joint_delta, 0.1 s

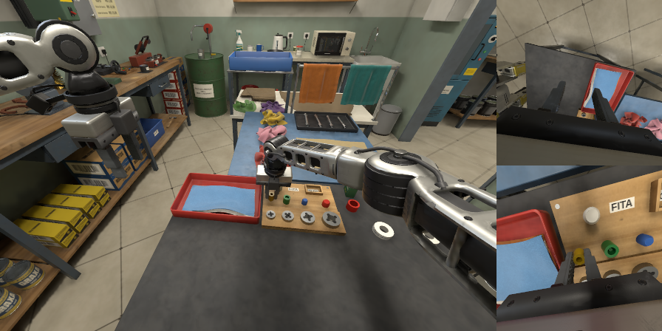R joints 76 6 -100 42 -93 70 44, 580 -83 40, 5 -1 -100, -11 -99 0, 19. L joints 103 55 -89 102 100 -99 -48, 437 253 298, 0 -1 -100, 99 -10 0, 50. Torso joints 479. Base. Head 0 39. Camera 126 0 543, 78 0 -63, 0 -100 0

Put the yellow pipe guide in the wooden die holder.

R495496500492500496496481 E501500
